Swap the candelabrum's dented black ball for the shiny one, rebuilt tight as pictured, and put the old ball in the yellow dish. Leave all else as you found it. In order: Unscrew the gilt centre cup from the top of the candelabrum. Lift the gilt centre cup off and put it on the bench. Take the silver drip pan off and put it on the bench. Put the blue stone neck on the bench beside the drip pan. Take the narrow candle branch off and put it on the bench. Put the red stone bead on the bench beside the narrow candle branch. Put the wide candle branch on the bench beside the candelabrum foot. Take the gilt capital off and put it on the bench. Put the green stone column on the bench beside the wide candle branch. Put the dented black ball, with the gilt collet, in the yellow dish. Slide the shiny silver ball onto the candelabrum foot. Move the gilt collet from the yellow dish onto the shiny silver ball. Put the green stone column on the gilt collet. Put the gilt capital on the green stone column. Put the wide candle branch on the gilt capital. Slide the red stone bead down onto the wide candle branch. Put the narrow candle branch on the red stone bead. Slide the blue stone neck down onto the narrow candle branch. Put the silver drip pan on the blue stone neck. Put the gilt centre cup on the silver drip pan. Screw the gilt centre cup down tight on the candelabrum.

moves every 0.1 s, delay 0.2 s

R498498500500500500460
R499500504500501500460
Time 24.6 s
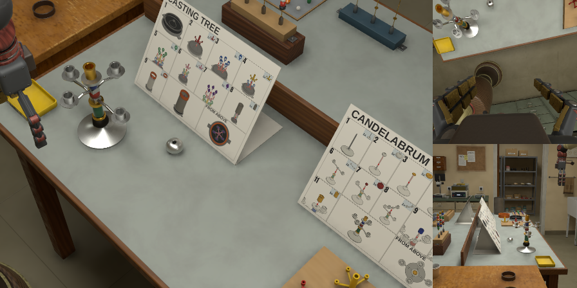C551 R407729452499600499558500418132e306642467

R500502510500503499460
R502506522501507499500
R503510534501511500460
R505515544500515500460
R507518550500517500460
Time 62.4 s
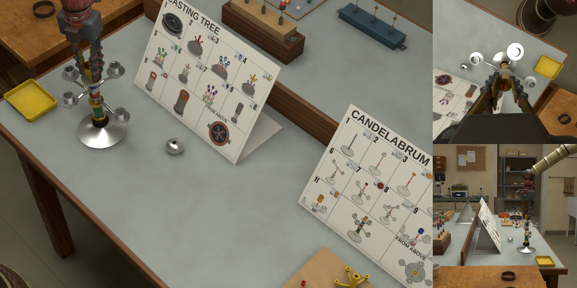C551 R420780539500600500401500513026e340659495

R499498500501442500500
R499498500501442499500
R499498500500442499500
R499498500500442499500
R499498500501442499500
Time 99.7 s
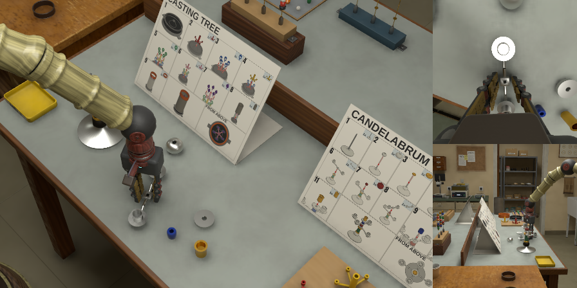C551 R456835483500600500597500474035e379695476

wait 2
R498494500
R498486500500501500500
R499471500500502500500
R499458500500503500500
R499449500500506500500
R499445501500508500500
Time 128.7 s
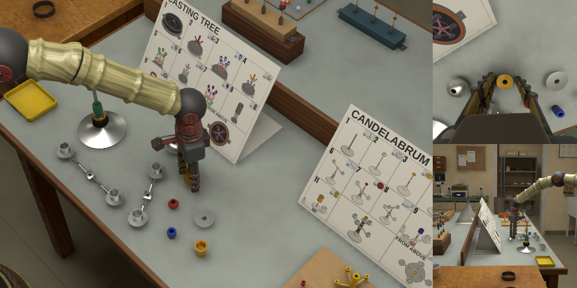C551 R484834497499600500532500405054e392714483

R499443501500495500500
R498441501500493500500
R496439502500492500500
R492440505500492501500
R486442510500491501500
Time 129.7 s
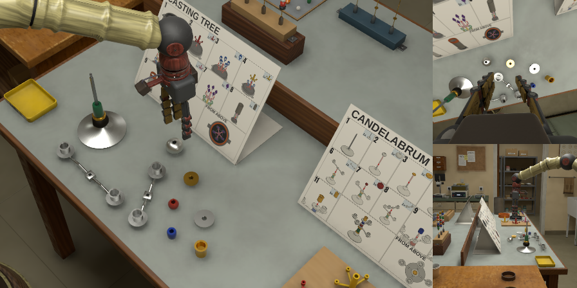C551 R474782503501600500554499416054e372681485

R451487533500491501500
R450493534500492501500
R449496534500493501500
R449498533500493501500
R450498533500493501500
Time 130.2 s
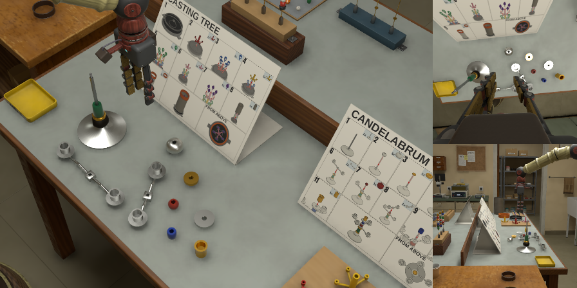C551 R450775519501600500567499426044e354667490

R451499531500493501500
R457498528501493501500
R465499522501495501500
R477498515501497501500
R485499508500498501500
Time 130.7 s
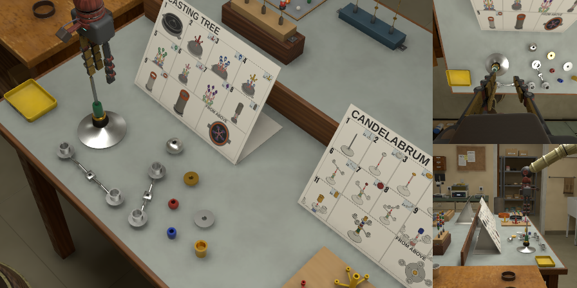C551 R426775535501600499576499435044e339660494

R493499504
hold
hold
hold
R499503498
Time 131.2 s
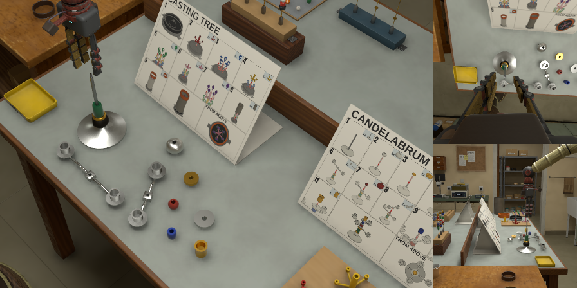C551 R421775539500600499577499437044e338659494

R499510499
R499522499
R499533499
R499542499
R500546499
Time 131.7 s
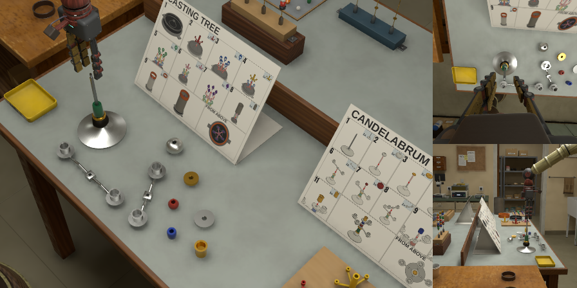C551 R421781538500600499577500437044e341662496

R499546498
R499542498
R499534499
R499525499501500499468
R499516499
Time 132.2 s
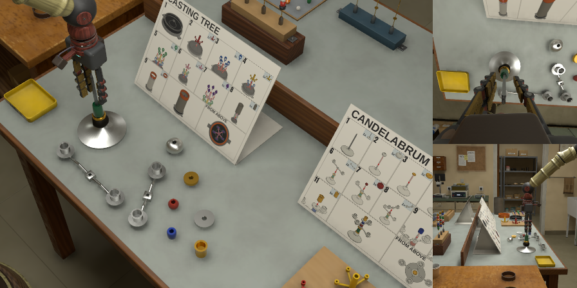C551 R421805538499600499577500437044e349671500

R499509499
R499504499
hold
hold
hold
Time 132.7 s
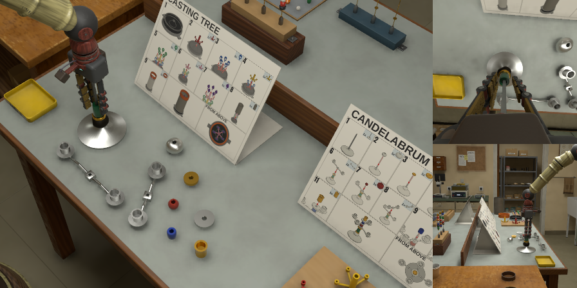C551 R421812538500600500578500437029e351673501

hold
hold
R500491499
R500483499
R500472499
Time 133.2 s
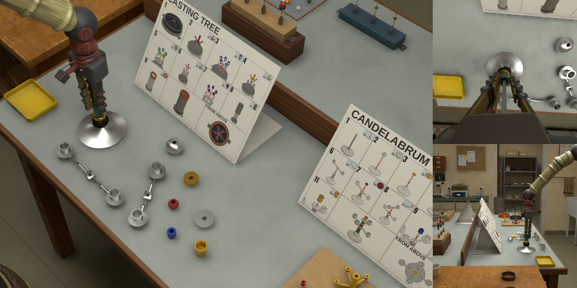C551 R420812538500600500578500437024e351673501

R500464499
R500460500
R500460499
R500460499
R500460499
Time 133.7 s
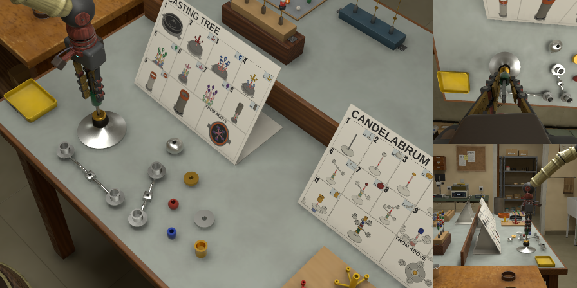C551 R420797538500600500577500437024e344666498

R500459499
R500459499
R500458499
R501457497
R506456487500498500500
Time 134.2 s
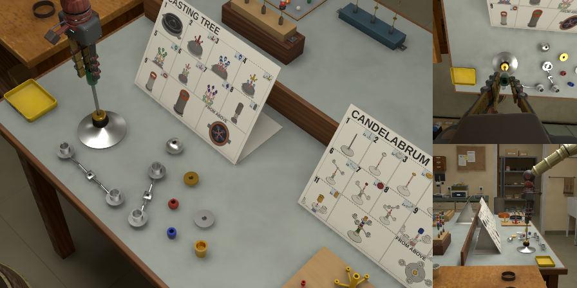C551 R420777538500600500577500437024e337659494

R512460475500495500500
R519476461500493501500
R524496452499491501500
R525515450499490500500
R523526453499489499500
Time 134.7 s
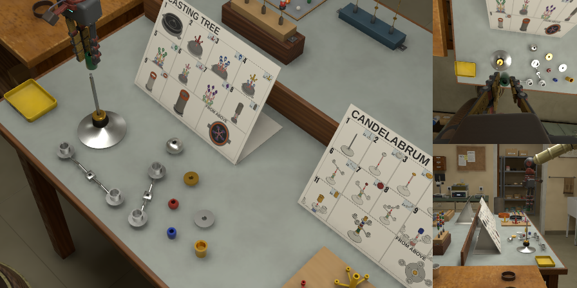C551 R426760527500600500582500443024e337656488

R518536461499488499500
R513544470500488499500
R508551480500488499500
R505555486499489499500
R502557493499490499500
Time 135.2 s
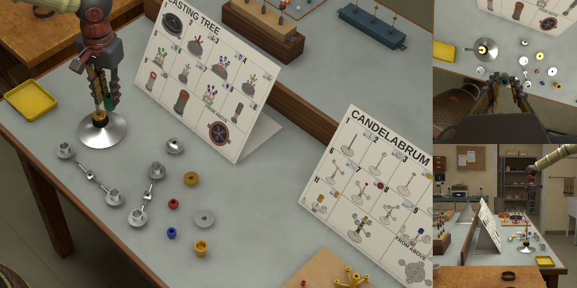C551 R437777507499600501592501460024e348663483

R500558497500491499500
R498558500500491499500
R497556500500491498500
R497553501500491498500
R498547501500493499500
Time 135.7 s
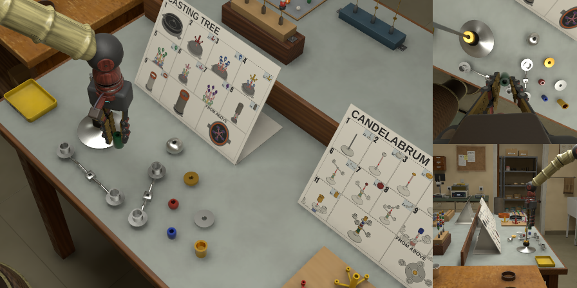C551 R439807504499600500597501477024e360675485

R498537501500495499500
R498527501500496499500
R497517500
R498510500
R498505500
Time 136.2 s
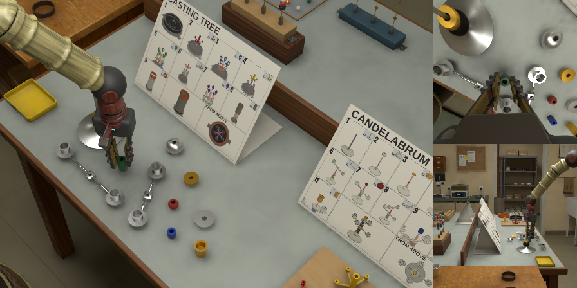C551 R439828504500600500599500488024e367684487

hold
hold
R499501501500500500516
hold
hold
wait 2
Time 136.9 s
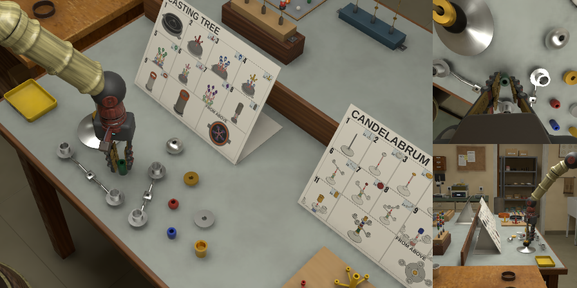C551 R438830504500600500599500488024e368685487

hold
hold
hold
R498497499
hold
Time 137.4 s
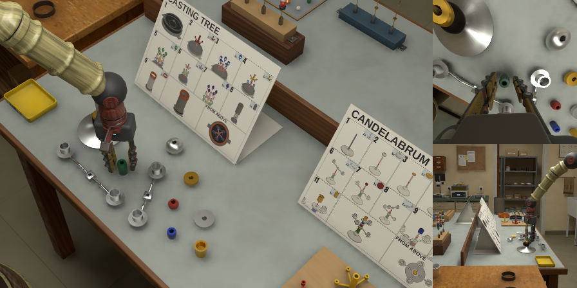C551 R439831504500600500599500488040e368685487

hold
hold
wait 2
R498497502
hold
hold
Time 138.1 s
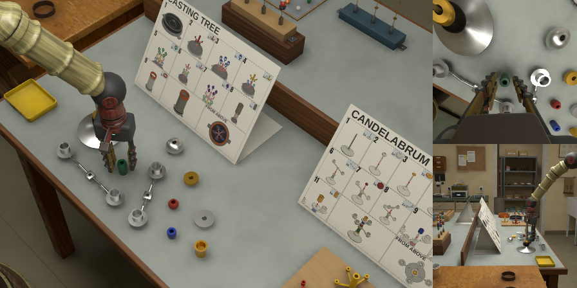C551 R438830504500600500599500488040e368685487

Re507502503
hold
hold
R499493500
R498485500
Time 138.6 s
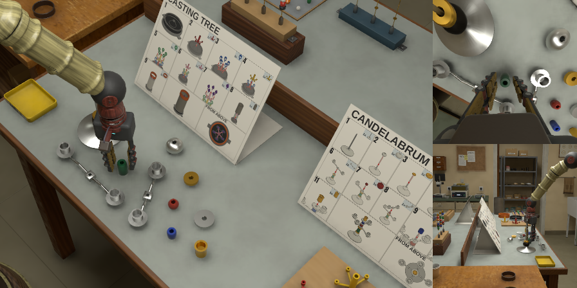C551 R438830504500600500599500488040e368685487

R498472501504500499500
R497464503508500499526
R490466509512500499500
R480476518515500498500
R470488527516500498500
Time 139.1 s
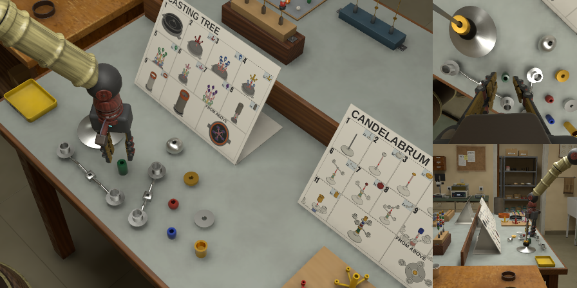C551 R437818506502600510599500488040e361677484

R465496532515500498500
R467500530514500499500
R473501525512500499500
R481500516508500499500
R488499510505500500500
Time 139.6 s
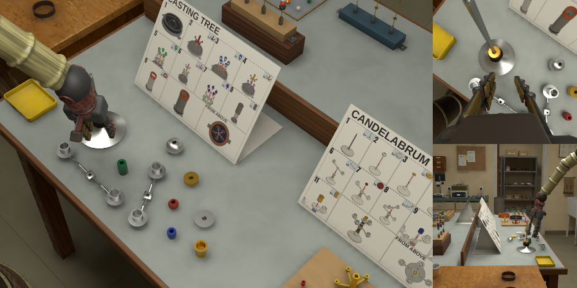C551 R422815520505594534599499487055e351672482

R493499505503499500500
hold
hold
hold
hold
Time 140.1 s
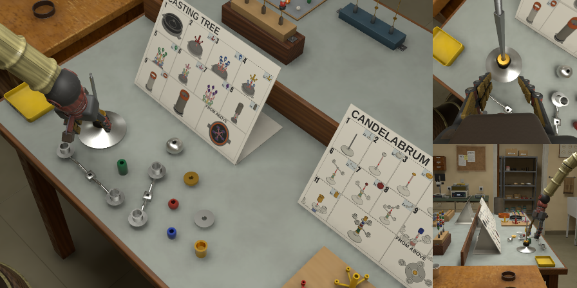C551 R419816523505592538599500488066e350672482

hold
hold
R499498500
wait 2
R499501504
R500505510
R501512520
R502517527
R501518528
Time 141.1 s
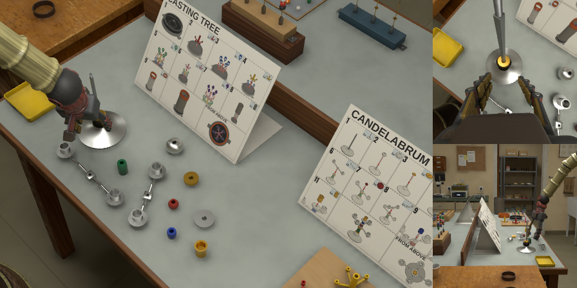C551 R419818527505592538599500488066e352674484

R501515524500500500467
R499509516
R500505510
R500501505501501499500
R499500501
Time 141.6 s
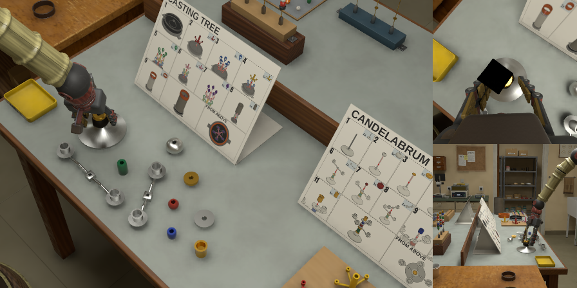C551 R420826538504592538599500488061e356679491

hold
hold
hold
hold
hold
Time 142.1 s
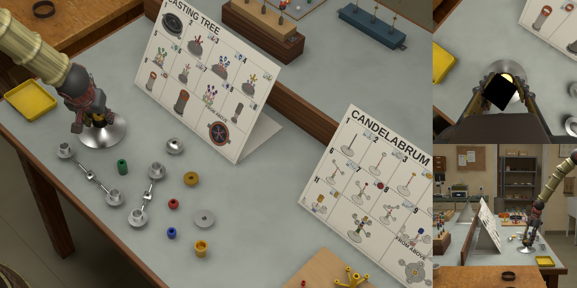C551 R420826538505592539599500487046e356680491

hold
R499499499
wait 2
R499493499
R499485499
R499473499
R499466500
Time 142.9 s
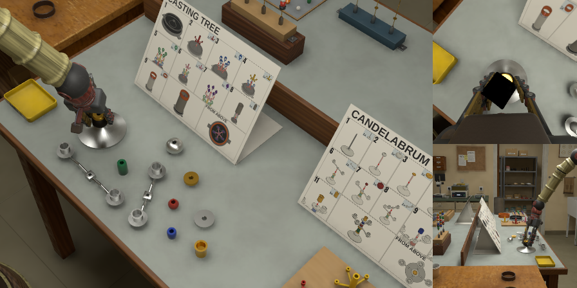C551 R420824538505592539599500487046e355678490

R499462500
R499462500
R500463500
R500464499
R500463500
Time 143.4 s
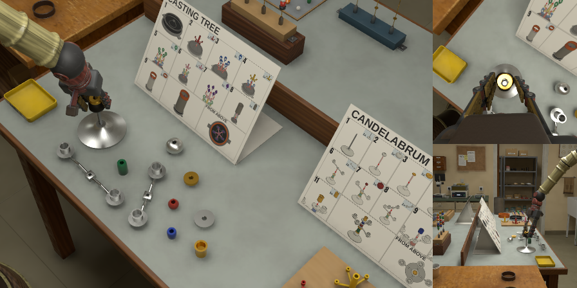C551 R420807538505592538599500487046e346668488

R500463500
R500463500
R499464500
R499463500
R499463500
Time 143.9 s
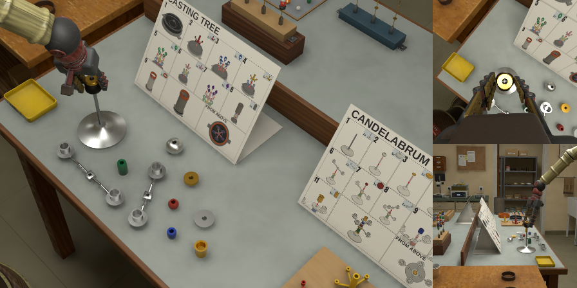C551 R420789538505592538599500487046e338661485

R499461500
R496459502501499500500
R485458507
R471462514
R457475521
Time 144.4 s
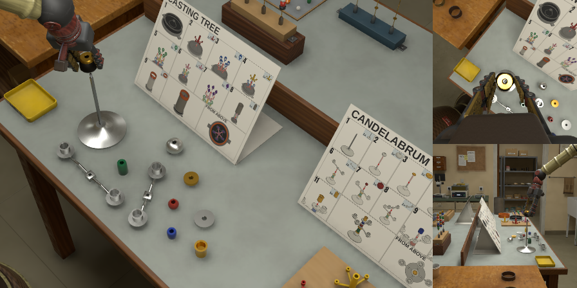C551 R418769539505592539599499488046e328654482

R449489525500499501500
R447499526
R448504526500498501500e477493500
R449511525e481495501
R451518523e486499503
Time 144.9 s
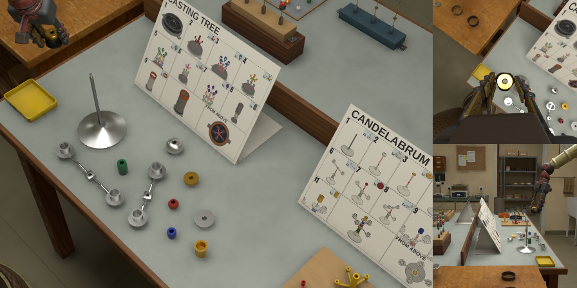C551 R393764551505592538599499489046e311649481

R455529520501499501500e494503506
R462536517501498501500e503506511
R471545512e512510517
R479551508e520513521
R486556504501499500500e524518524
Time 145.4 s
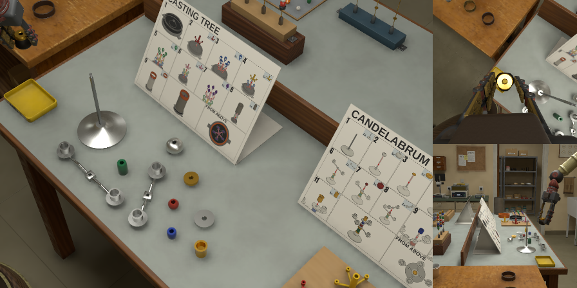C551 R372780562504592538600499491046e308650484

R493556501
R496557498500499500500
R499554497
R500548497
R500539497
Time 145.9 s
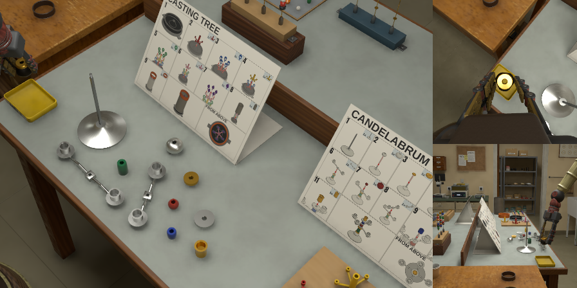C551 R368810564503592539600500493046e320662496

R500526497
R500516497500499499500
R501506497
R500501498500500500500
hold
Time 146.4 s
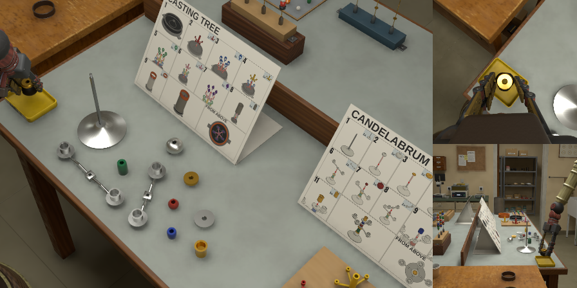C551 R368823564503592539600500494046e324671500

hold
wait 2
R501498498
hold
R501498498
hold
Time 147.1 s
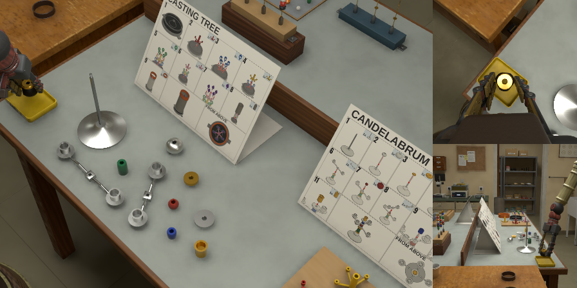C551 R368823564503592539600500493046e325671500

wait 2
R499503499
R498509500
R498516500
R498519500
R499516499
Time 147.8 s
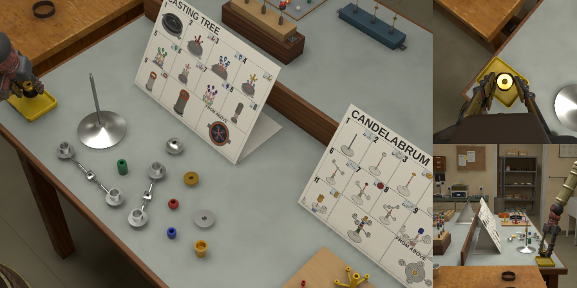C551 R368826564503592538600500493046e326675501

R500510498
hold
hold
hold
hold
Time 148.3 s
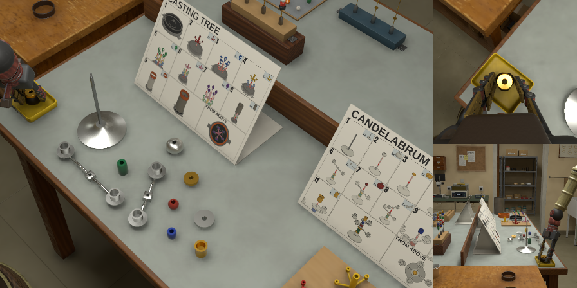C551 R368833564503592539600500493046e327679502

R500499499500500500510
hold
hold
hold
hold
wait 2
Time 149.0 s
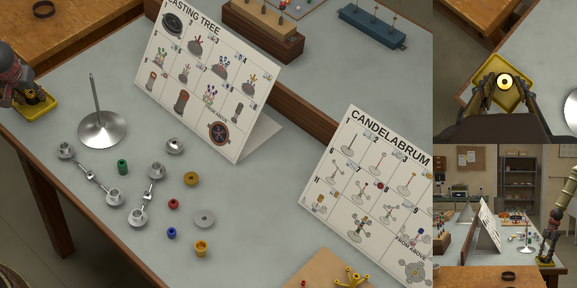C551 R368833564503592539600500493055e327679502

hold
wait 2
R499492496
R499484493
R499470487
R500461482
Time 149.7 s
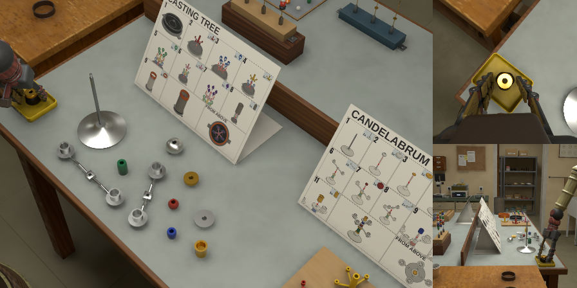C551 R368830563503592539600500493056e326677501

R506460476
R516469470500501500500
R529482465500503501500
R540494462500504501500
R546500461499504500500e527503492
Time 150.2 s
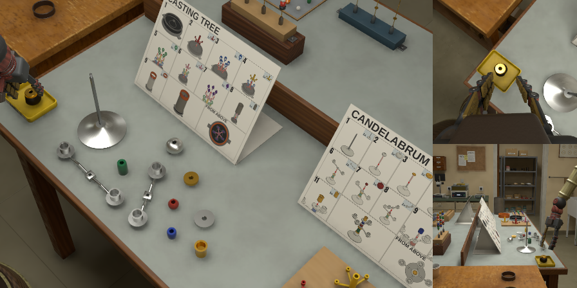C551 R374814550504592539600500491056e321666490

R548501463499504500500e529504492
R548500465499504500500e530506492
R549501466500505499509e530510492
R552500469500505499500
R553501472499504499500
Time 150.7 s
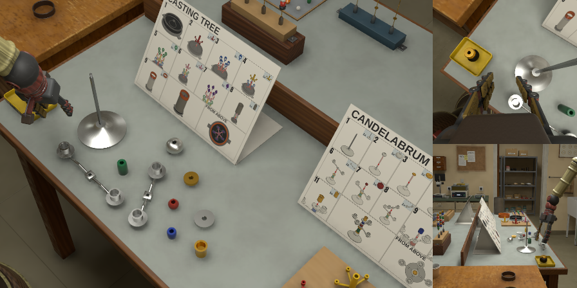C551 R399815533506592539599501484056e335668485

R555502475499504499500
R554502477499504499500
R555502480500505499500
R555501483500505499500
R556502486500505499500
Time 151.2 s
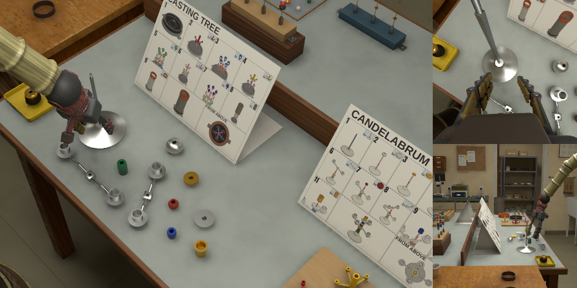C551 R427816520508592538597501477065e352675480

R557502488499504499500
R556503491500504499500
R555502493500504499500
R547502496500504499500
R538500498500503498500
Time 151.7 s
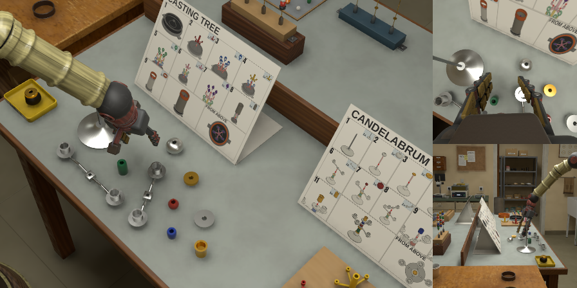C551 R457818514510592537596501470065e369687478

R525500499500502498500
R515498499
R506498499500501499500
hold
hold
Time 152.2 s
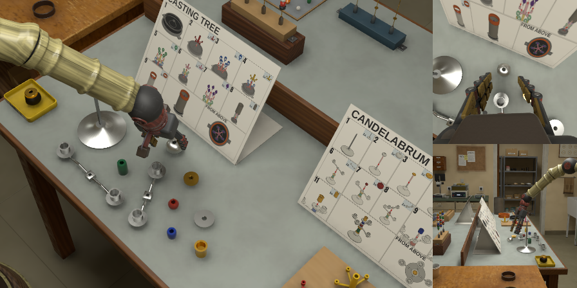C551 R470819513512592537595500468065e376694478

hold
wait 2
R498498501
R498498502
hold
hold
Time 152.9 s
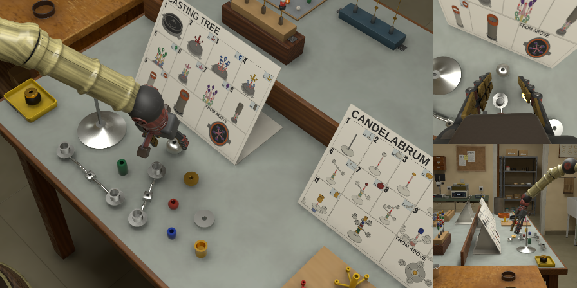C551 R469819514513592537595500467065e376694478

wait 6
R498501505
R499505510
R500516514
R502524515
R501528514
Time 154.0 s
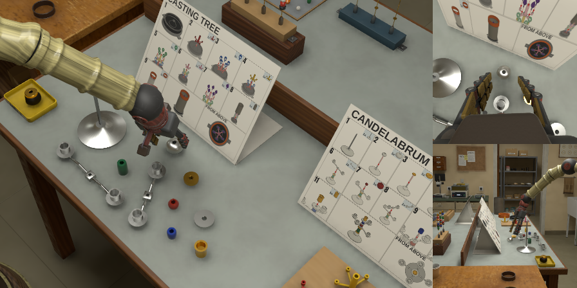C551 R470822517513592537595500467065e377696480

R502523511500500500467
R500515507
R500508504
R499502502
R498500501
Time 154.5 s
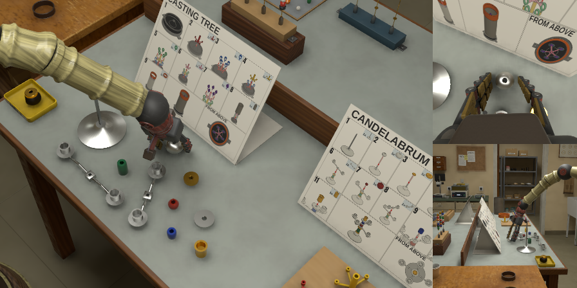C551 R471833522512592537595500467063e381704483

hold
hold
hold
hold
R499492500
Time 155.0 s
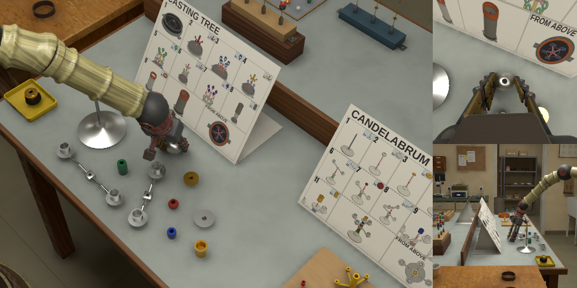C551 R471834522512592537595500467046e381704483

R499484500
R499469500
R498457500500498500500
R499446500500497499500
R499443501500497500500
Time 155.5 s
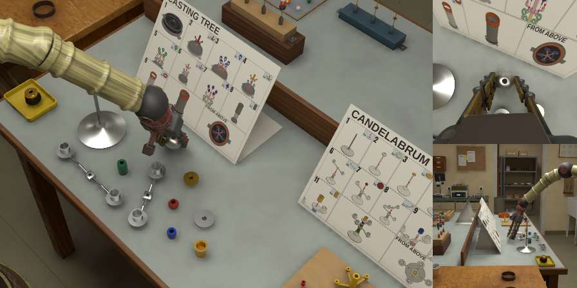C551 R471824522513592537595500468046e378698483

R498441501500497500500
R497441502500497501500
R492442503500496500500
R486443505500496500500
R477447507500496500500
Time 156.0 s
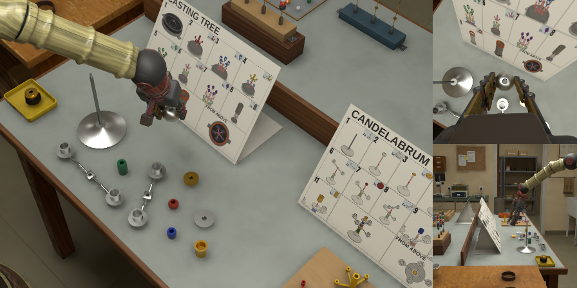C551 R470795523511592537596499473046e370684482

R470451509500496501500
R461459511500495501500
R455467513500495501500
R449477515500496501500
R447483516500496501500
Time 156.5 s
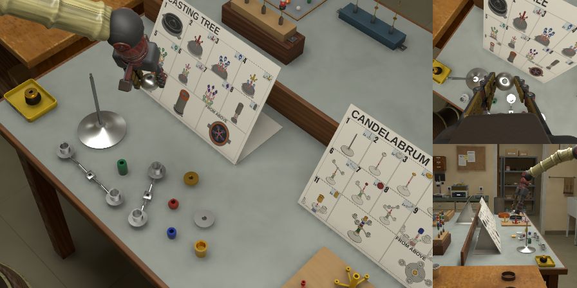C551 R454773527508592538598499481046e353668482

R446490516500496501500
R448495516500497501500
R454498513500497501500
R463498510
R475498507501498500500
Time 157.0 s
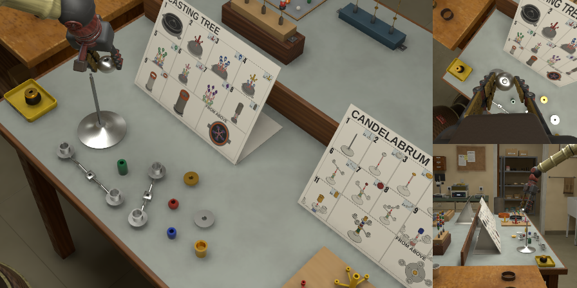C551 R428769535506592538599499486046e334658482

R484499504
hold
hold
R499498499
hold
